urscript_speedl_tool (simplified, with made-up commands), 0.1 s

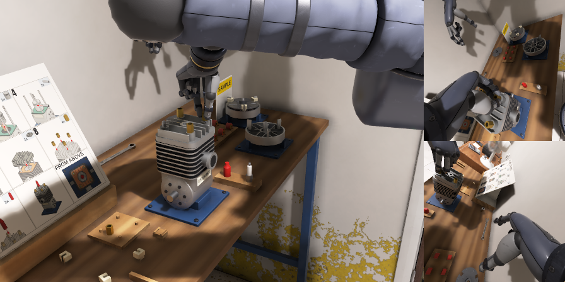R -114 287 1237, 0 100 0, -69 0 -73, 96, tips 15 -12 123, 24 104 125, 7 106 125, -10 40 66, -21 39 59. L -18 359 924, 0 100 0, 31 0 -95, 3, tips 16 -38 124, 24 -57 125, 5 -55 125, -10 -41 57, -21 -41 52. Base. Camera 1380, -1 42 91, 100 1 0

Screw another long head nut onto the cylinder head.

right: speedl(in_tool([0.000, 0.000, 0.000, 0.00, 0.00, 0.00]), a=5)
right: rq_move(0)
right: set_thumb([0.000, 0.000, 0.000])
right: set_index([0.000, 0.000, 0.000])
right: set_middle([0.000, 0.000, 0.000])
right: set_ring([0.000, 0.000, 0.000])
right: set_little([0.000, 0.000, 0.000])
left: speedl(in_tool([0.000, 0.000, 0.000, 0.00, 0.03, 1.18]), a=5)
left: rq_move(255)
left: set_thumb([0.000, 0.000, 0.000])
left: set_index([0.000, 0.000, 0.000])
left: set_middle([0.000, 0.000, 0.000])
left: set_ring([0.000, 0.000, 0.000])
left: set_little([0.000, 0.000, 0.000])
set_base([0.000, 0.000, 0.00])
